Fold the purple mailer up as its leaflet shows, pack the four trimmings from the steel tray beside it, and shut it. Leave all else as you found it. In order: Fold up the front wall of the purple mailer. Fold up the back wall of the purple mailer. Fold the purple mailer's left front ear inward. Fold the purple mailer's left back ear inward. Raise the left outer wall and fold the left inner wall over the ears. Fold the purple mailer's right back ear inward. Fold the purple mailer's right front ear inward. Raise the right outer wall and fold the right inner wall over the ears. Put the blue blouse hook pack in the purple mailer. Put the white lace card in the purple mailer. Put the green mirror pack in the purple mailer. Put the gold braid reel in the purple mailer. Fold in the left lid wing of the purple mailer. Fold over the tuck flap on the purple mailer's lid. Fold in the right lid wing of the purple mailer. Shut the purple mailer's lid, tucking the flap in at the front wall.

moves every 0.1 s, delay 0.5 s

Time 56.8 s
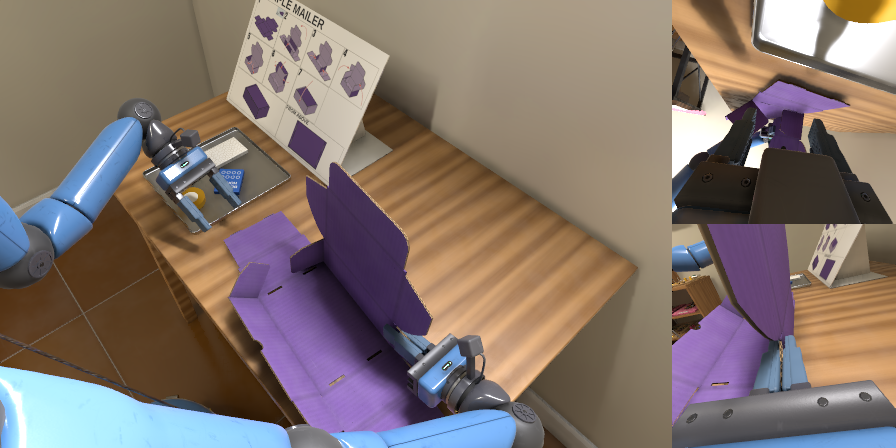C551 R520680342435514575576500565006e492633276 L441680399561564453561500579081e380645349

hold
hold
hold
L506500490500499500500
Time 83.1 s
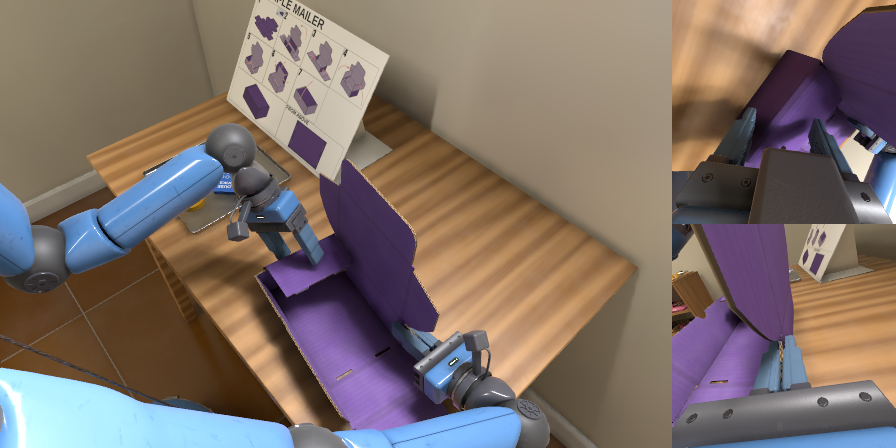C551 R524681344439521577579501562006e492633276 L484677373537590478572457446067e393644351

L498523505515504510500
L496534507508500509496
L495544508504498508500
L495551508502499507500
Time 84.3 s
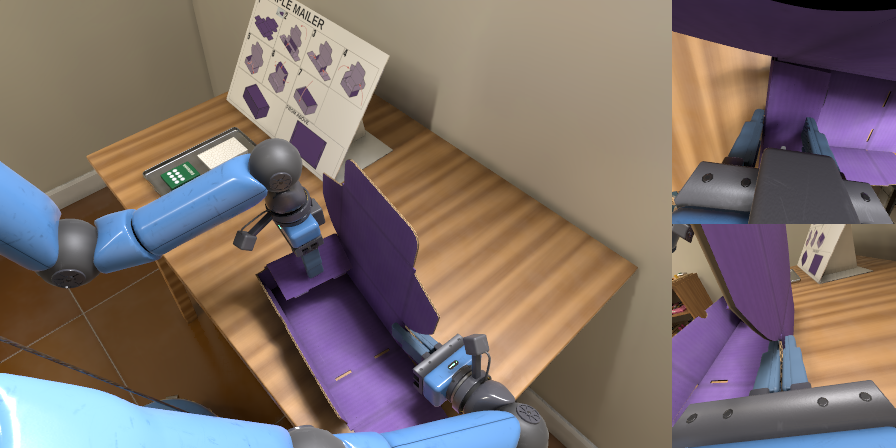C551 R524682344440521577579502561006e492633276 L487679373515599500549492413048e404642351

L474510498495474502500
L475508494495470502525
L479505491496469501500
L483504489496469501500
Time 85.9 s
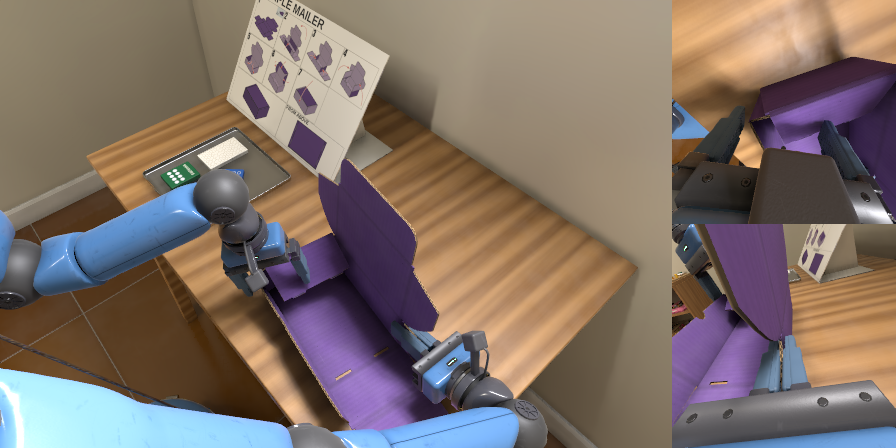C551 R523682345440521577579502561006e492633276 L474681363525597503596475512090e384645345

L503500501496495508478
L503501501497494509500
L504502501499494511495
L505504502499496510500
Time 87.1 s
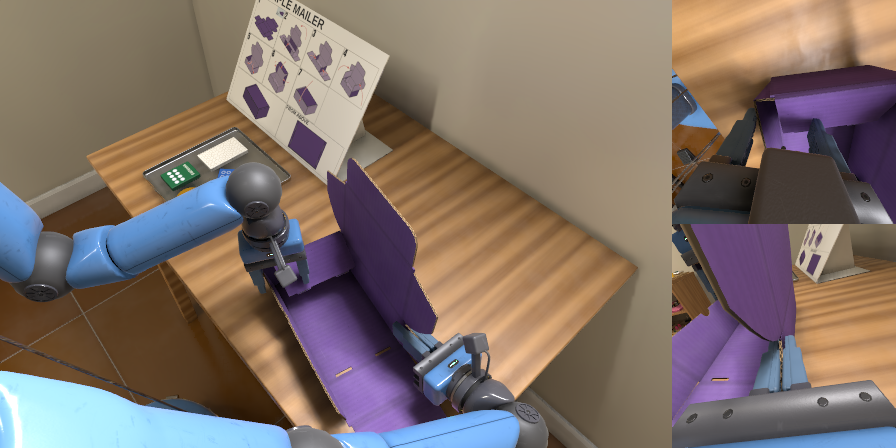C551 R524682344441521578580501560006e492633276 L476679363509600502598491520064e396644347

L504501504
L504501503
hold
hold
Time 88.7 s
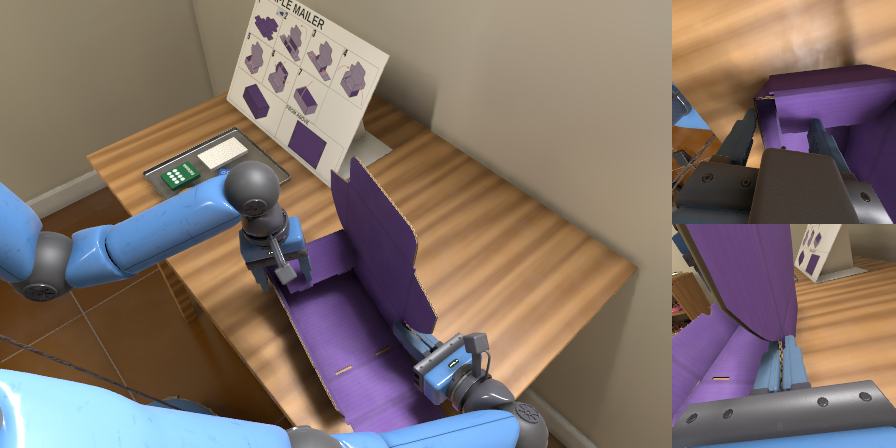C551 R525682345441521578580501560006e491633276 L478679364516599503596483521064e393644347

L504500496500486500500
L502500499500495499500
L501500500
hold
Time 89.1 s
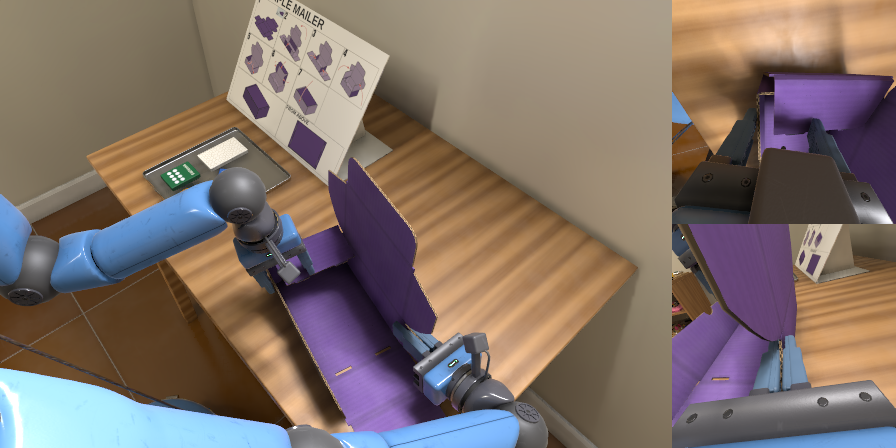C551 R524682344441521578580501560006e492633276 L480678364521597511587476544066e393644346

hold
hold
L496498505499489490500
L491495512497479480512
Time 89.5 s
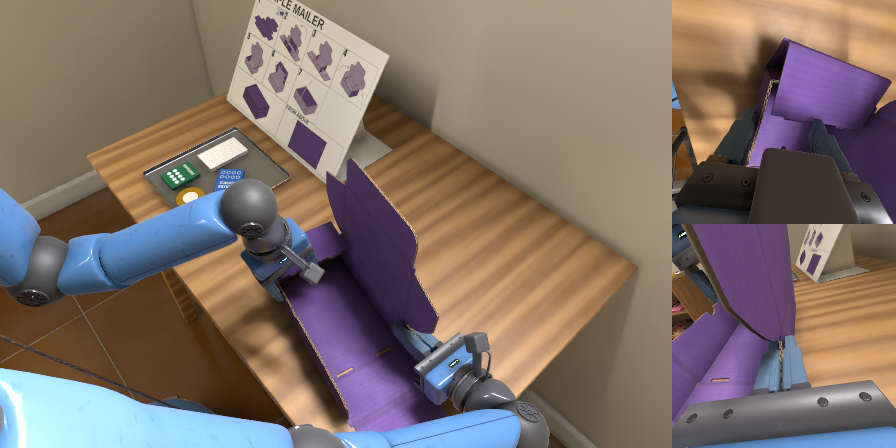C551 R524682344441521578580501560006e492633276 L481678363519597515577476558067e394644345

L486495518494474478500
L484498522490473480521
L485503523486475483500
L487506519483480486519
L493507509483489492500
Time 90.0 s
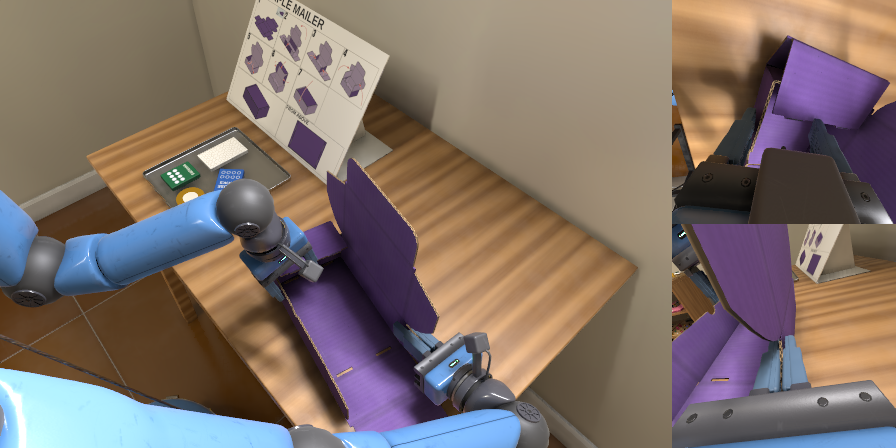C551 R525682344441521578580501560006e492633276 L480677364527595516567469567067e386645344

L500505500487497497490
L505502495498505500500
L507501490507511502493
L509500489509515503500
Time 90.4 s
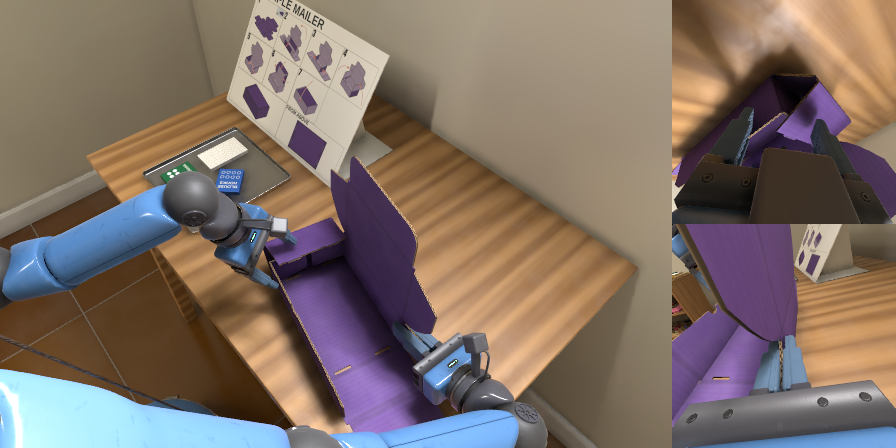C551 R524682345441521578580501560006e492633276 L473677373547587514527470592087e371645341

L509501490507517504497
L507501493505514506500
L505502495502509508500
L503503496499506510500
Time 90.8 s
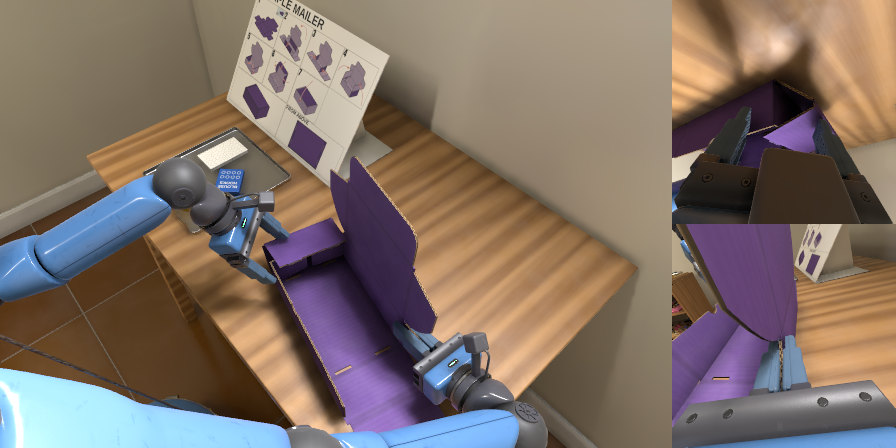C551 R524682345441521578580501560006e492633276 L473677373551586506527478594072e371645341

L503504497497505510500
hold
hold
hold
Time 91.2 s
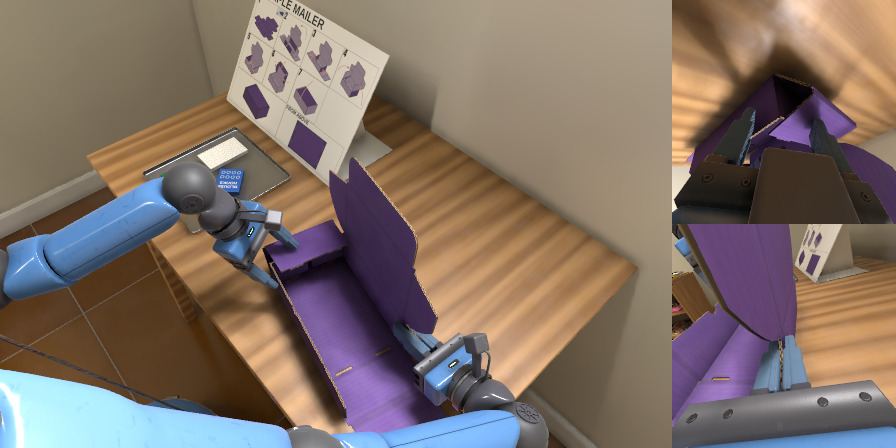C551 R525682344441521578580501560006e492633276 L476677370544590504546474585069e377645343

L501501502504498496511
L500498507509493492521
L495496513506485492500
L489498515500478493520
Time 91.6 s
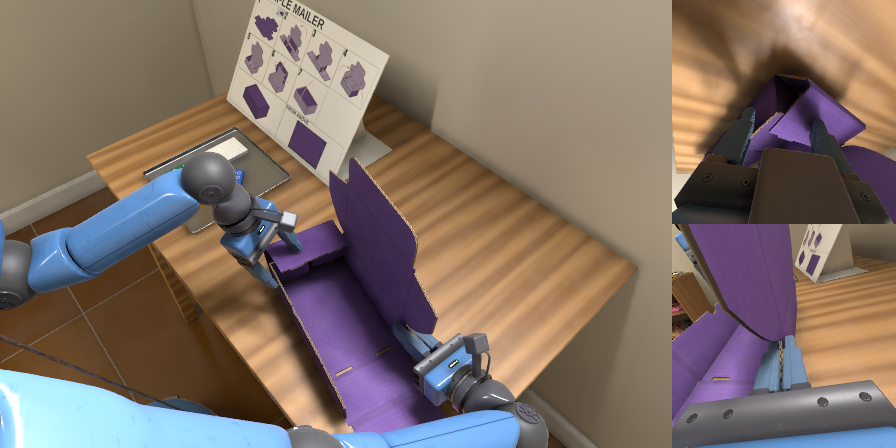C551 R525682344441521578580501560006e492633276 L476677370537593501550479584069e382645345

L488503513492477496500
L490507508485480499500
L495510503479487500500
L499511498478494500490
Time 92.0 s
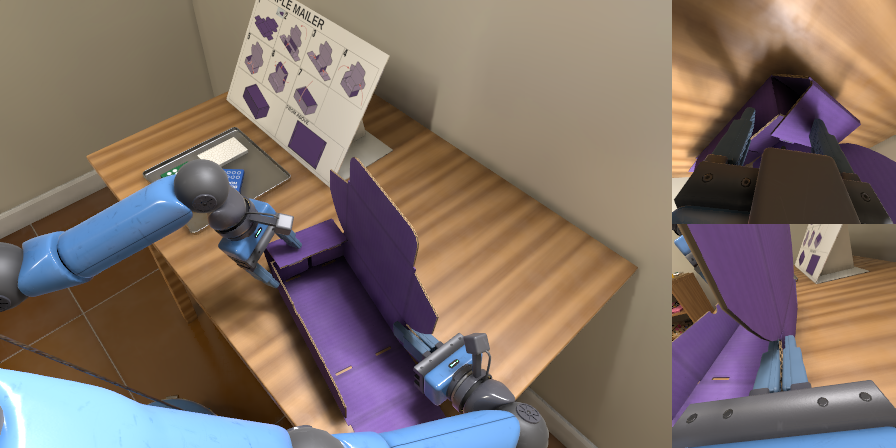C551 R525682344441520578580501560006e492633276 L476677372543589512541469586079e375645342

L502509495486499499500
L503505493495504498480
L505504489498511499500
L507504487499517499490
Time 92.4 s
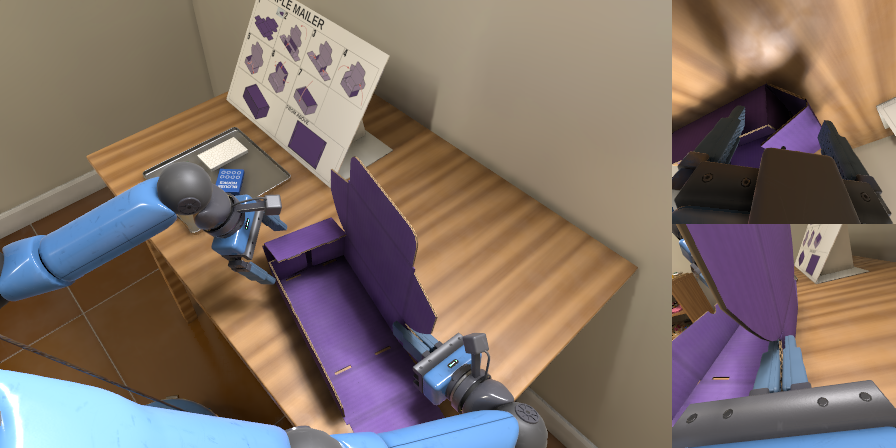C551 R524682345441521578580501560006e491633276 L470679377543590507509488599092e374645341

L509505489502521497500
L509507491505521496500
L508508494503514497500
hold
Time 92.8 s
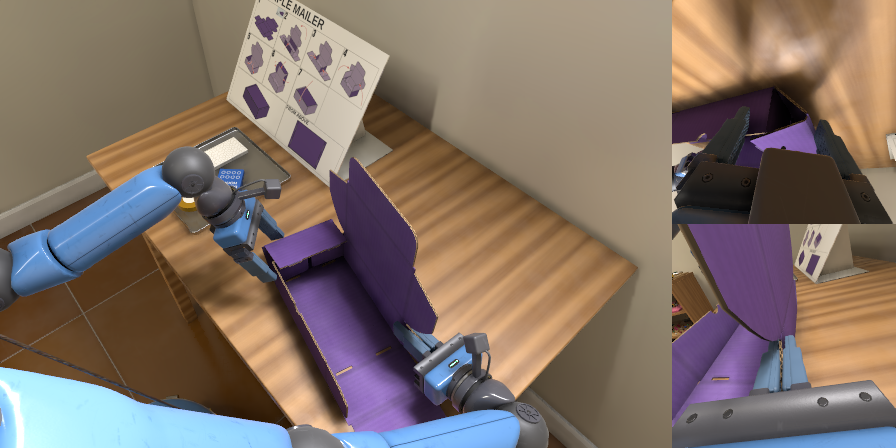C551 R525682344441521578580500560006e492633276 L471679376546589497510498599073e375645342

hold
hold
hold
L502507498
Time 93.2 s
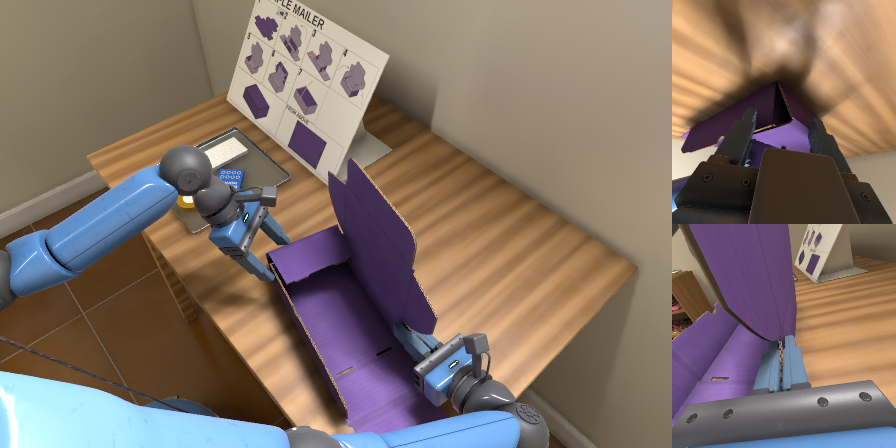C551 R525682344442521578580500560006e492633276 L473678373550586492535488593066e375645341

hold
hold
hold
hold
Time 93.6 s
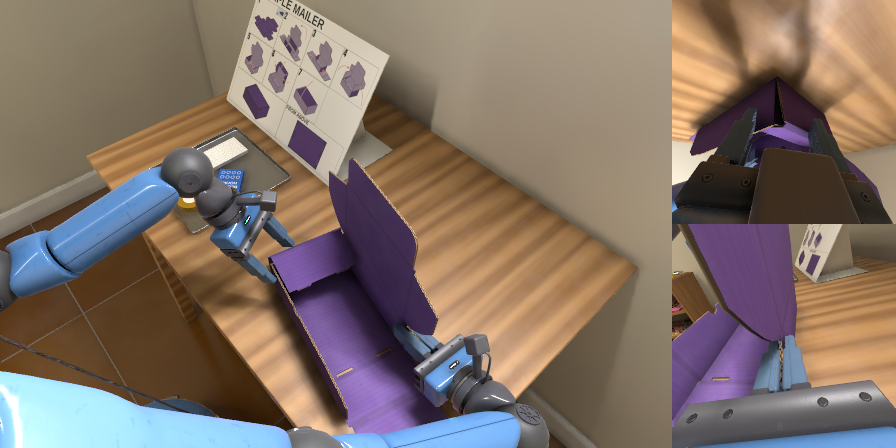C551 R525682344441521578580500560006e492633276 L474678373551585491537488592066e375645342

hold
hold
hold
hold
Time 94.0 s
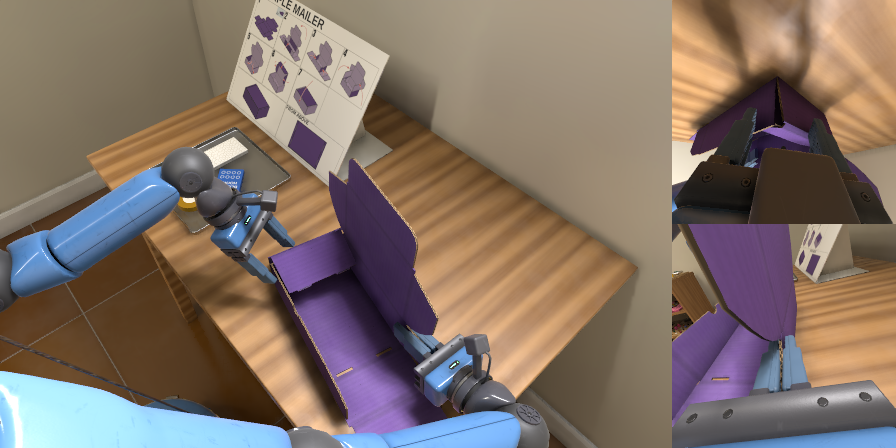C551 R525682344441521578580500560006e492633276 L474678373551585491537488592066e375645342

hold
L502504497505508507500
L504504496510515513497
L506504496514518515500
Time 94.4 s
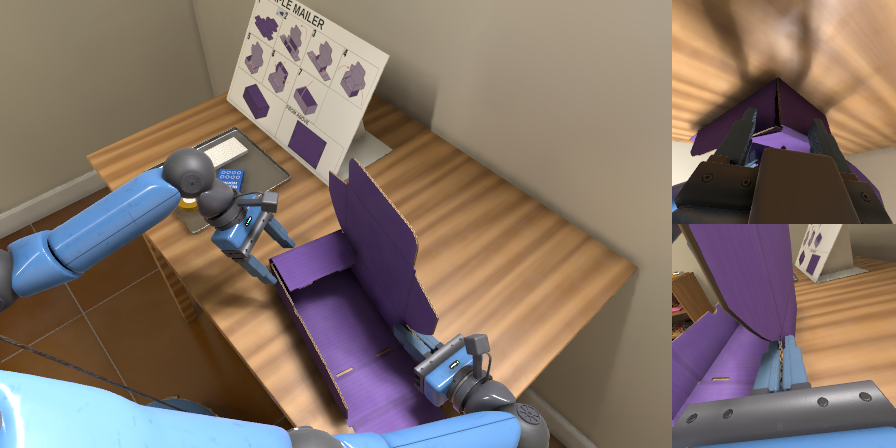C551 R525682344441521578580501560006e492633276 L474679372551586490537489592066e375645342

L508501495516519514500
L509500493515522513500
L509500492513523512497
L511501489510522510500
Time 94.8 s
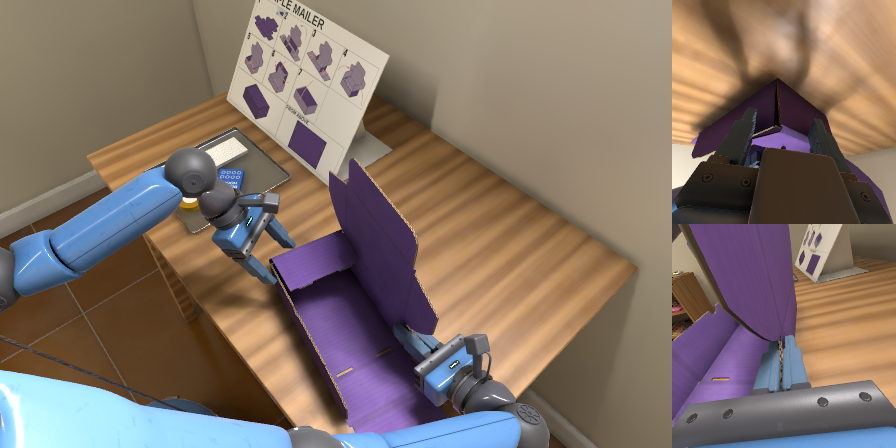C551 R524682344441521578580501560006e492633276 L474679372544589492544486589066e380645344

L513503486506521508500
L515505483500521507500
L517508480494520508500
L518513479490518509500
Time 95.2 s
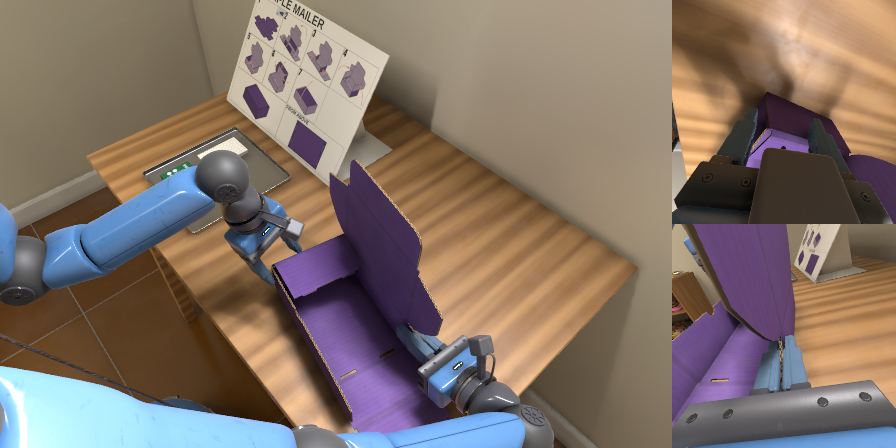C551 R527681343441521578580501560006e493632275 L475679373520598509570480568060e390645347

R500501501500500500500 L501500501500499499500
hold
hold
L500500498
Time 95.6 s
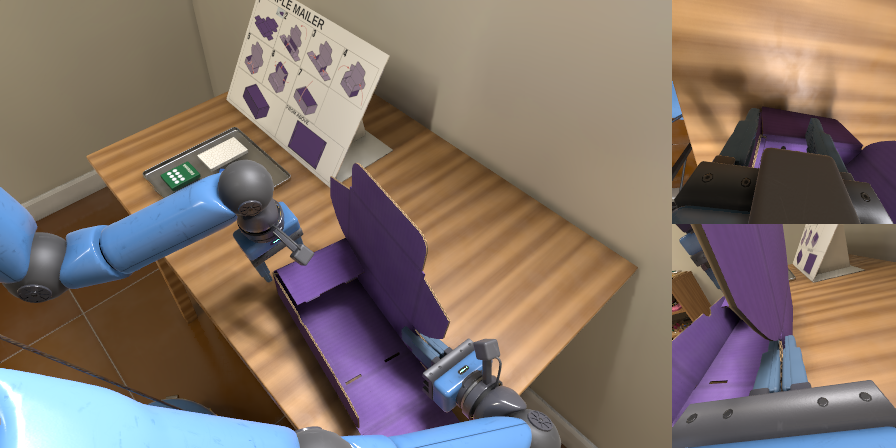C551 R528681341442522579581501559006e495631275 L476679371507599513584487552059e397643347

hold
L500500499500501500500
hold
hold
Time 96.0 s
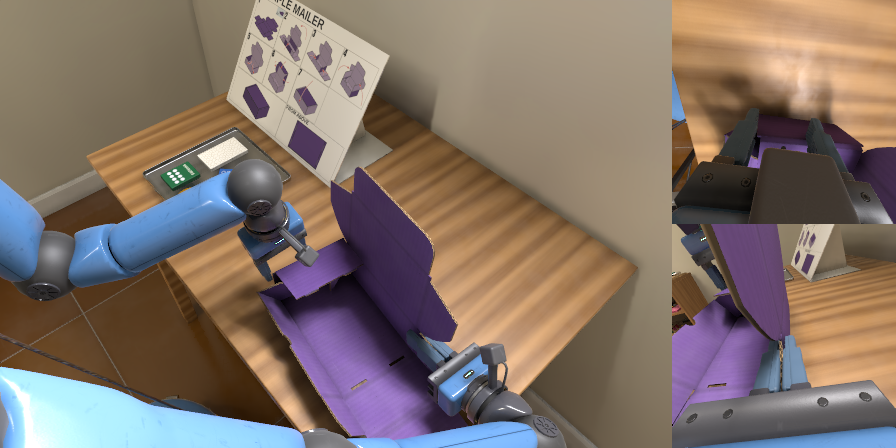C551 R529681341442521579581501559006e494632275 L476679372508599514583486555060e396644347

hold
L498487501499500498525
L495475500499499495529
L490474492499497487500
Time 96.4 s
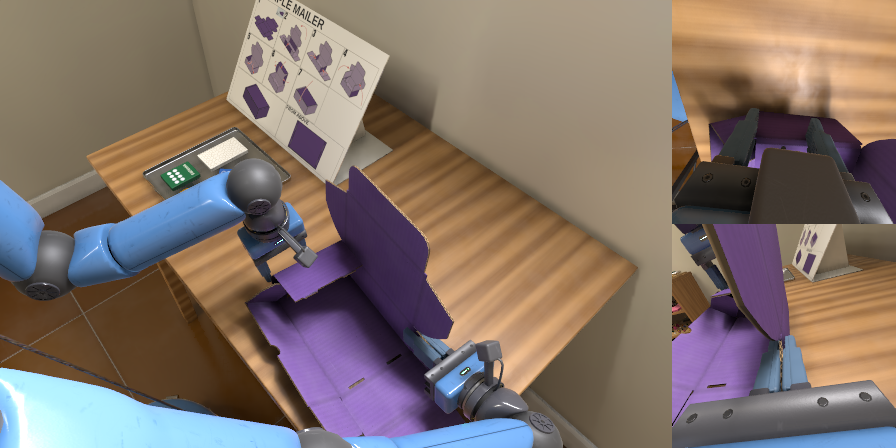C551 R528681341442521579581501559006e494632275 L476679372508599514583486553060e396644347

L486480481498497480500
L484488469500501479500
L485496460503505482500
L491504457505507483500
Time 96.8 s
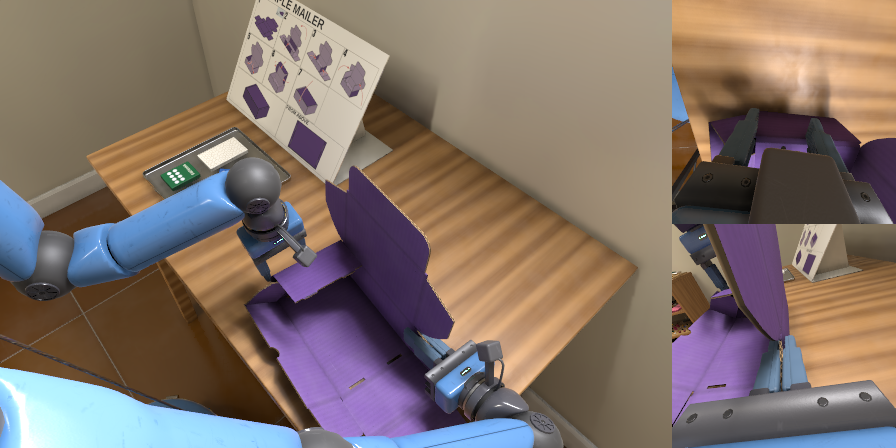C551 R529681341442521579581501559006e494632275 L475675372511599513583484554060e395644347

L498512460505507482500
L504520470505507483500
L507525481504505486500
L511522494503503490500
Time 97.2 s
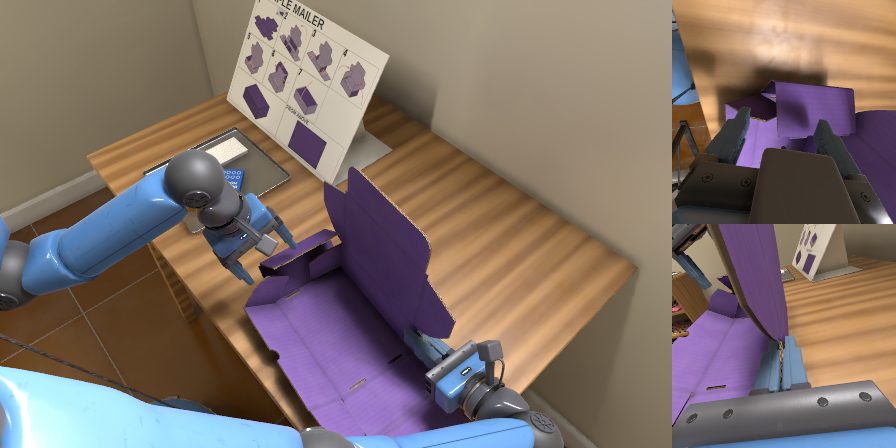C551 R528681341442521579581501559006e494632275 L469667362537592513575462554089e372645343

L514515503503501493500
L510508504
hold
hold
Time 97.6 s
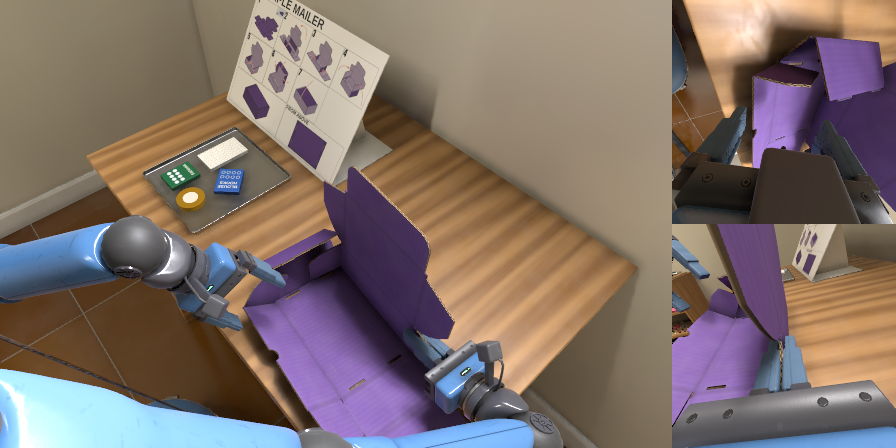C551 R528681341442521579581501559006e494632275 L469674346560579515568440543089e355642346

hold
L485497501498494496500
L472494503496487492500
L471495513493484492500
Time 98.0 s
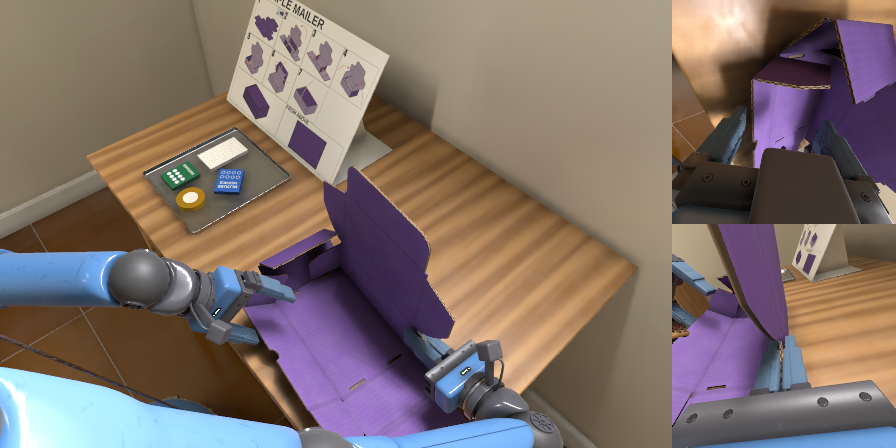C551 R528681341442521579581501559006e494632275 L474679346567573516563433540089e355642346

L476498523491482493500
L484501527490483494500
L493502526490486495500
L506501523493490497500
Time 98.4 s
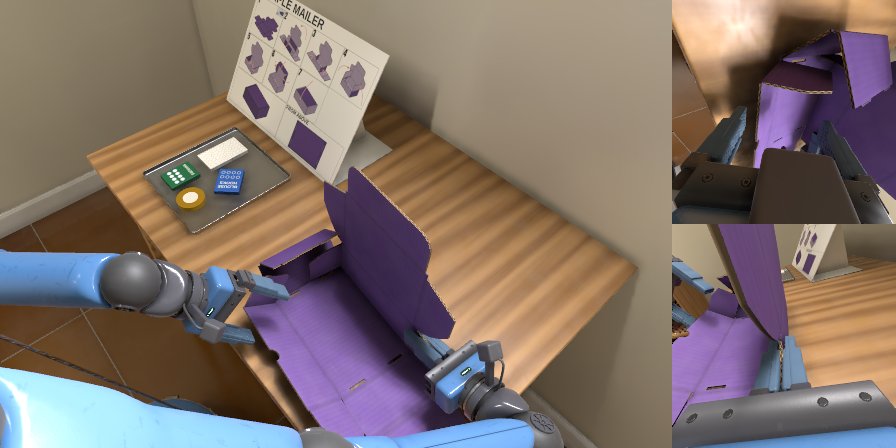C551 R529681341442521579581501559006e494632275 L466678348569569522552431550089e348640349

L518499519497494500500
R500500500500498499500 L521497512495494502500
R498501500499496500500 L521496507491492503500
R497502501499495501500 L521497506488492504500
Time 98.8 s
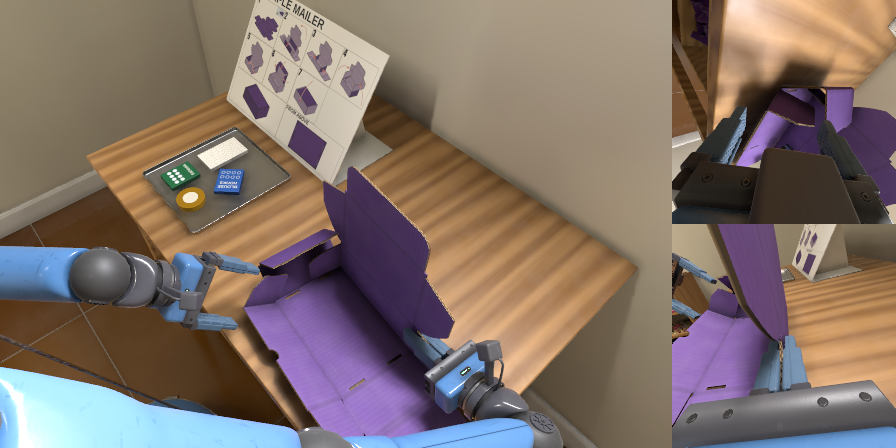C551 R528681341442521579581501559006e494632275 L460678358569567528534436569089e339637345

R496502501499495501500 L522499506487492503500
R495502501498495502500 L522500506490493501500
R493503501497495502500 L520502506493494500500
L516504504
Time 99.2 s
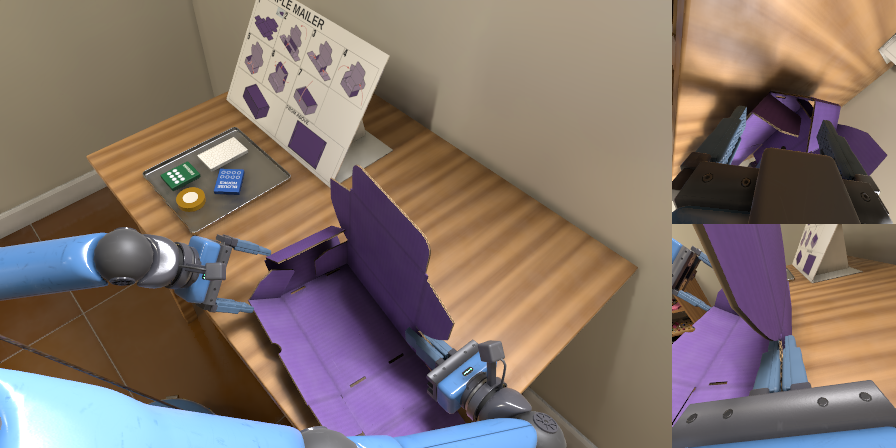C551 R530681341441522578579499561006e496630275 L467676364563573527528446580089e350641341

R493504502497496502500
hold
hold
L504501495
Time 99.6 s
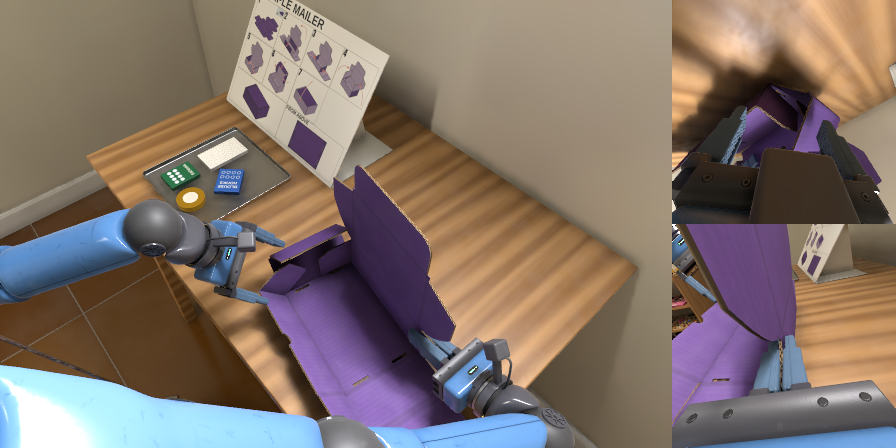C551 R530680341438521576577498564006e501627277 L473674366557580520524460589089e362644341

L499494489
L486493482505501500500
L472497475509506503500
L467503472514511503500
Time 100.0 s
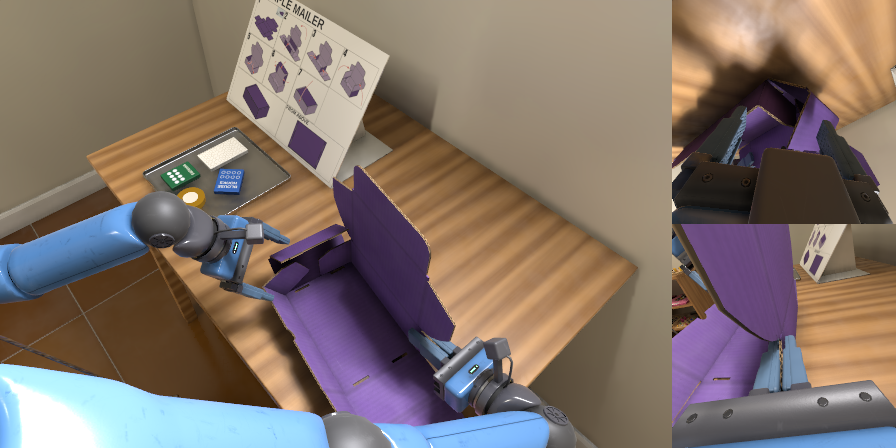C551 R530680341438521575577498564006e502626277 L473674366557580520524461589089e363644341

L470509472517515502500
L486513474519520501500
L503515477519523500500
L515516484515519501500
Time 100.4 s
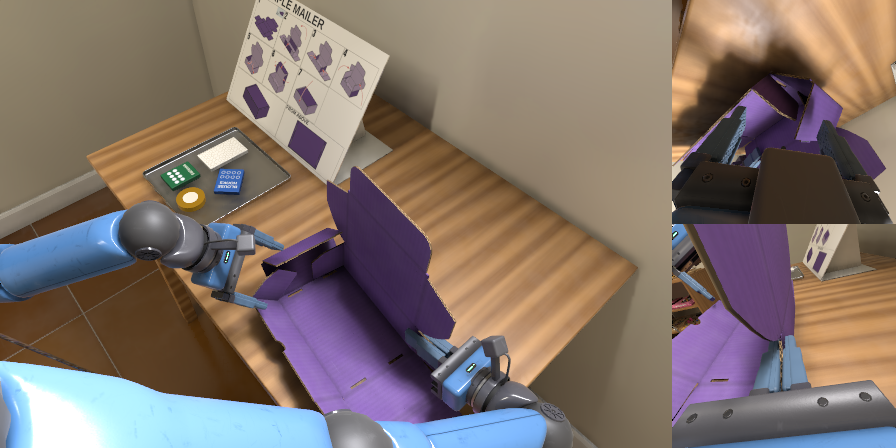C551 R529681341435521573575501566006e501627278 L467672358556579523528455585089e356643343

L519515491510513503500
L512508496505507503500
L503502499
hold
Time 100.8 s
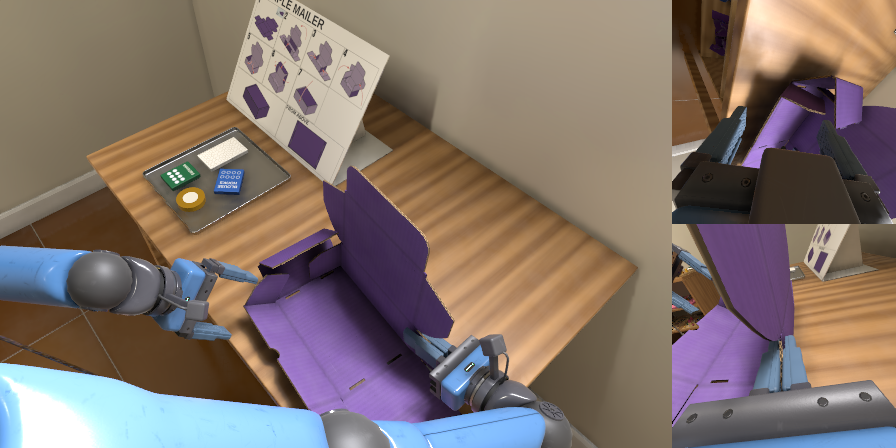C551 R528681341436522573575501566006e501627278 L461677347563573528549435558089e347639352

hold
L513501508500499500500
L526502515501498501500
L529499518
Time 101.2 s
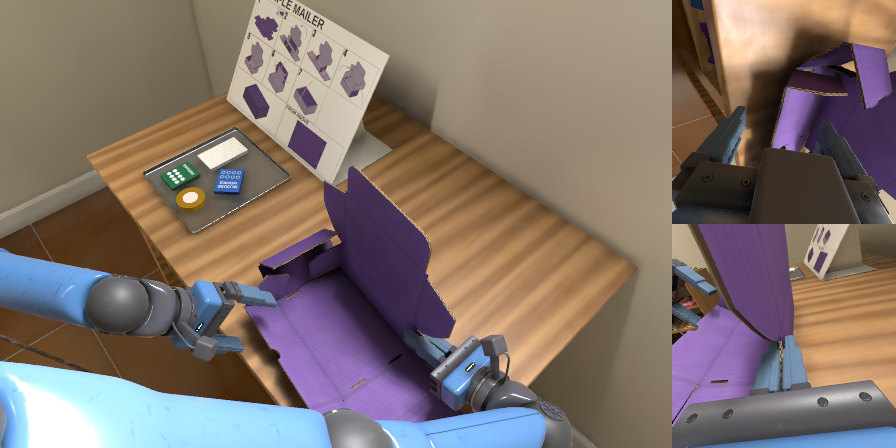C551 R528681341435521573575501566006e501626278 L466681344564572527558432544089e352641351

L525495517
L518490513500499500500
L512487509500498499500
L510485508500498498500
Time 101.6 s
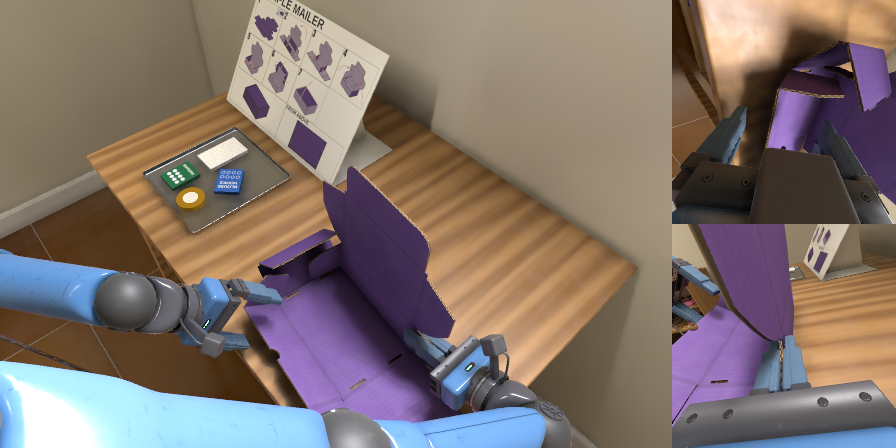C551 R528681341436522573575501566006e501626278 L471682348563572528558432545089e356643348

L511485507500498497500
L510487508500497496500
L508490508500495496500
L504494505
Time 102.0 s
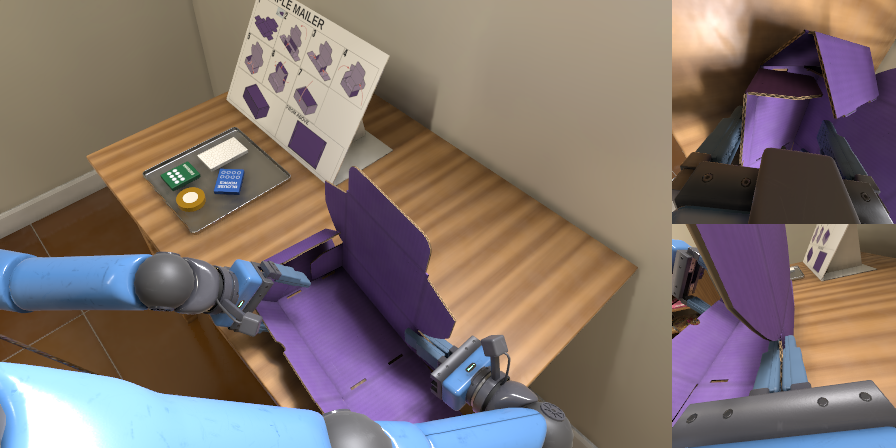C551 R529681341436522573575501566006e501627278 L480678354562572530557432546089e364644345

hold
hold
hold
L495498506500495495504
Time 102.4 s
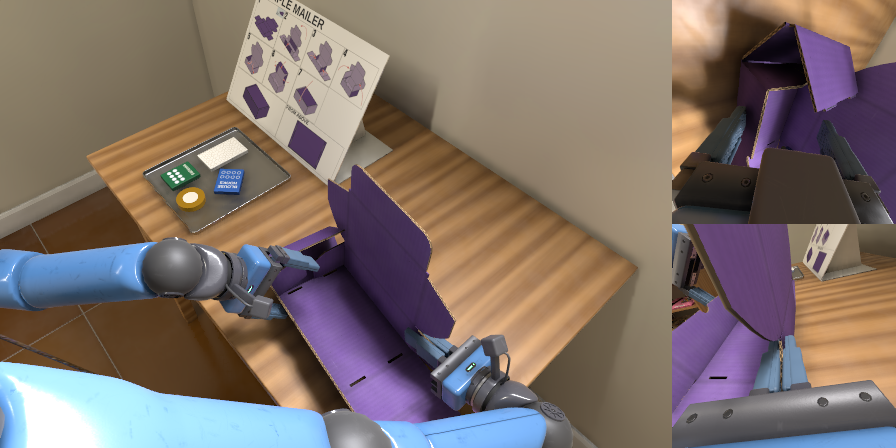C551 R529681341436522574576501565006e501627278 L484673357564570532552430549090e368645344

L490497513499490491500
L487499517496486491500
L487502519492484492503
L489506518486485495500
L492509516481489499496
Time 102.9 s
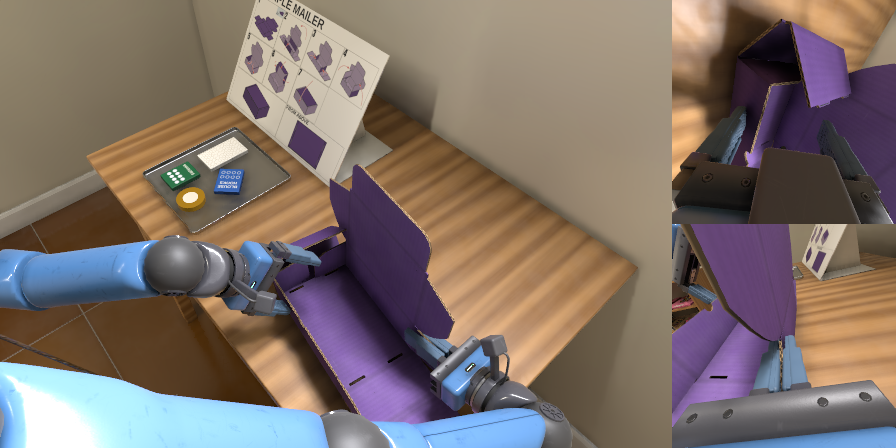C551 R529681341436522574576501565006e501627277 L484672358564569533550429550090e366645344

L496510510481494501500
L500509504483498501500
L501505501490500500500
L501501500497500500500
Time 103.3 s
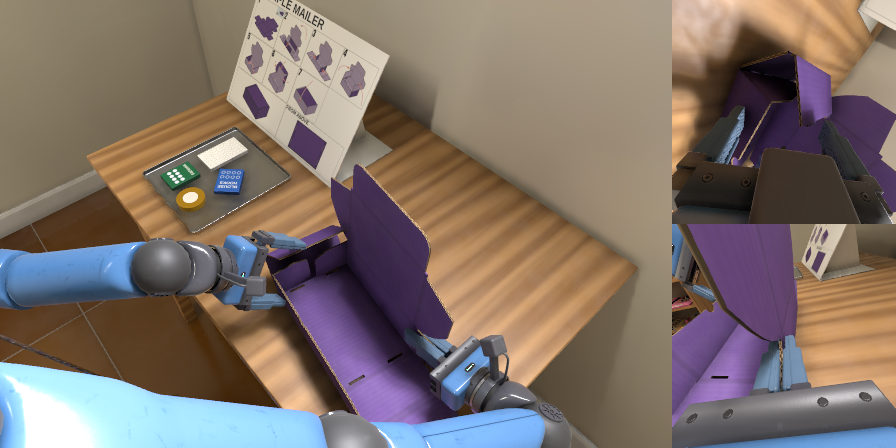C551 R529681341437522574576501565006e501627277 L478672365564565541529430565094e361644344

L501500500
hold
hold
hold
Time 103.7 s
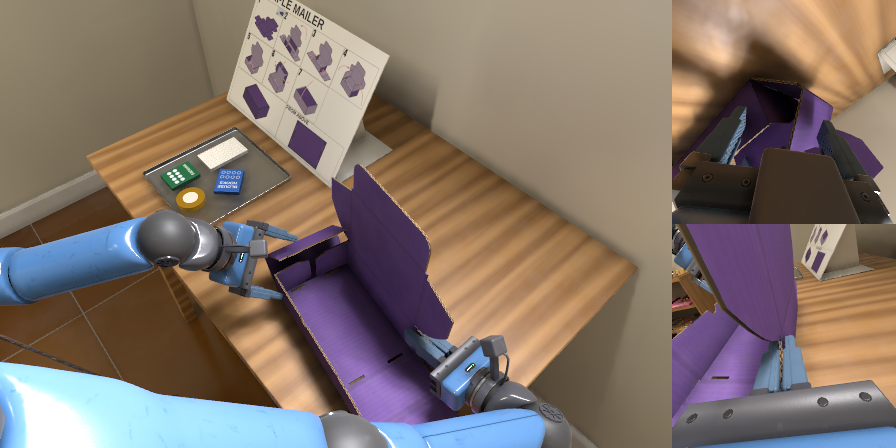C551 R529681341437522574576501565006e501627277 L477677369561575526524451584090e363644341

L503500500499506499494
L506500500499512499489
L507500499500517500500
L508500497502521500484
L508500496504523501500
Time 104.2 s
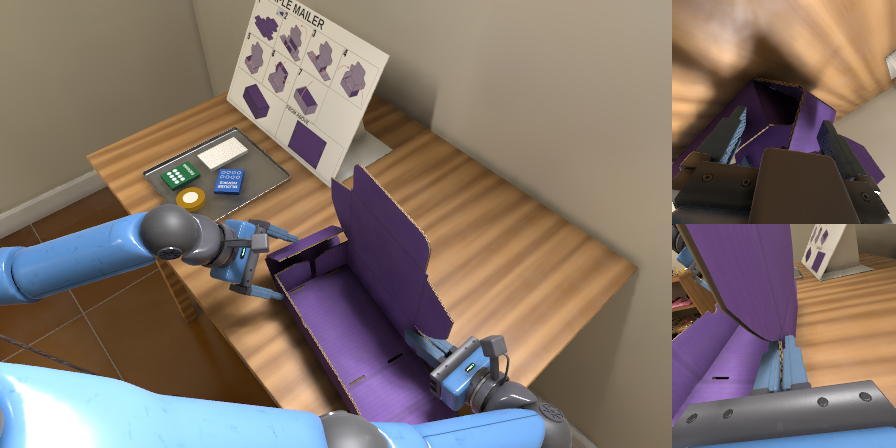C551 R529681341437522574576501565006e501627277 L477677369561575526524451584090e363644341

L507500495505523503490
L506501493506522505500
L504501492506522507495
L503501492506521508500
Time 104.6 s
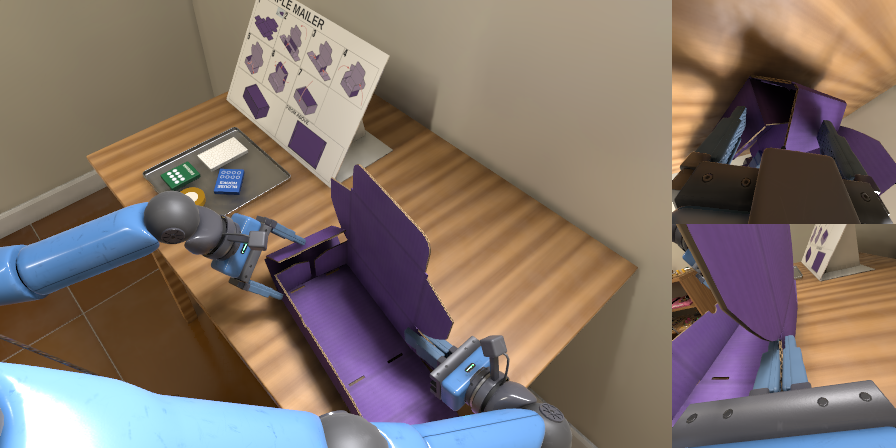C551 R529681341437522574576501565006e501627277 L479677368565575510544452575080e365644339

L502502492507520510496
L501503492507518512500
L501505493508516515497
L501507493508512518500
